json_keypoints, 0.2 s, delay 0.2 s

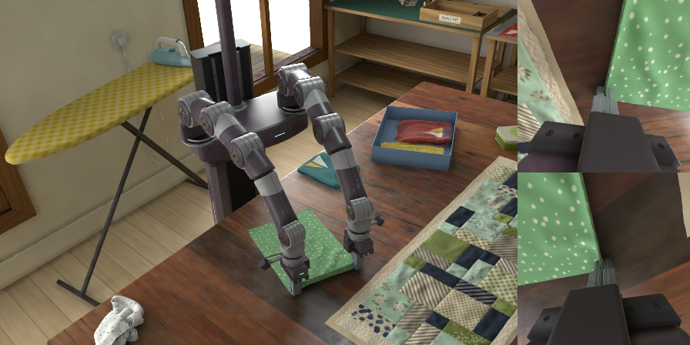R 579 -128 21, 1 -1 -100, 100 -5 1, 5. L 589 98 19, 1 0 -100, -100 5 -1, 2. Base. Camera 1559 -634 1214, -76 33 -56, 45 89 -9
{"right": {"points": [578.0, -127.2, 141.2, 566.9, -127.2, 21.1, 591.9, -128.5, 21.4]}, "left": {"points": [588.0, 98.2, 139.0, 577.9, 98.2, 18.9, 599.8, 97.1, 19.0]}, "base": [0.0, 0.0, 0.000]}

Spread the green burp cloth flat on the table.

{"right": {"points": [588.6, -129.0, 139.3, 566.6, -128.1, 19.1, 612.1, -130.4, 19.4]}, "left": {"points": [597.4, 98.8, 136.4, 574.9, 99.5, 16.3, 621.0, 97.2, 16.5]}, "base": [0.1, 0.0, 0.000]}
